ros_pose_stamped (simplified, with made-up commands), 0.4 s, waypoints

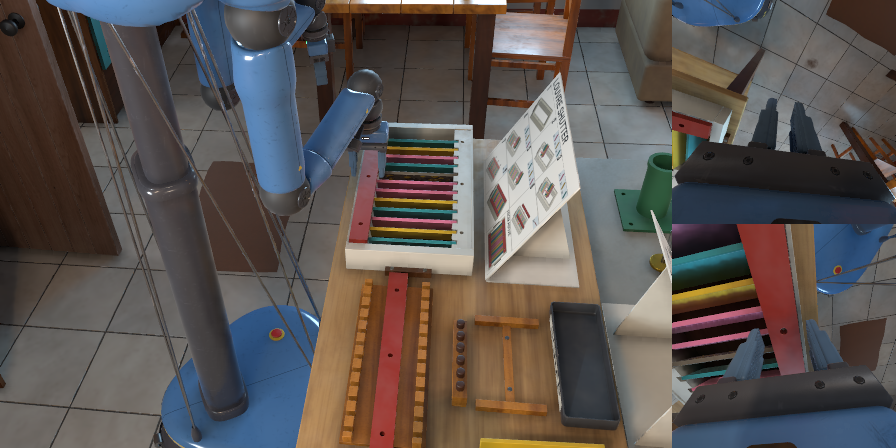R 334 -24 89, 0 0 -100, -87 49 0, 55. L 351 331 147, 6 3 -100, 24 97 4, 20. Base. Camera -171 -1277 1118, 24 71 -66, 93 -36 -6
right_pose: {position: {x: 0.3335, y: -0.0244, z: 0.0893}, orientation: {x: -0.507, y: 0.862, z: 0.000, w: 0.003}}
right_gripper: {position: 0.0547}
left_pose: {position: {x: 0.3511, y: 0.3308, z: 0.1469}, orientation: {x: 0.124, y: 0.992, z: 0.017, w: 0.030}}
left_gripper: {position: 0.0200}
base: {forward: 0.0000, left: 0.0000, turn_left: 0.000}

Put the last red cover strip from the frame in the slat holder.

right_pose: {position: {x: 0.3335, y: -0.0244, z: 0.0733}, orientation: {x: -0.510, y: 0.860, z: -0.001, w: -0.001}}
left_pose: {position: {x: 0.3510, y: 0.3309, z: 0.1468}, orientation: {x: 0.120, y: 0.992, z: 0.018, w: 0.031}}
base: {forward: 0.0001, left: 0.0000, turn_left: 0.000}
